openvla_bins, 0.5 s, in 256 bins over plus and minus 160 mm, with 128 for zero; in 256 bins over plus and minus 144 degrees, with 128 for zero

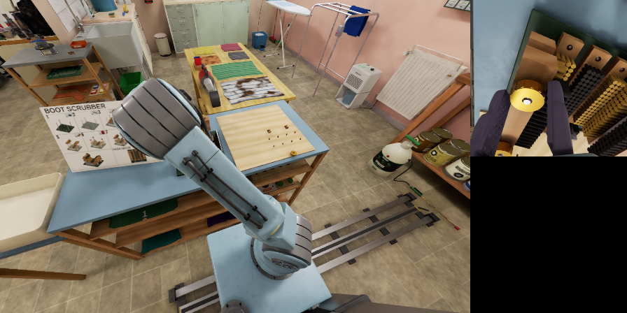R -248 -31 689, 0 62 79, -78 -50 39, 39. Base. Head -19 52. Camera 666, 0 -62 -78

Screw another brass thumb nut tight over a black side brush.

126 140 119 128 95 86 139 128 128 128 128 128
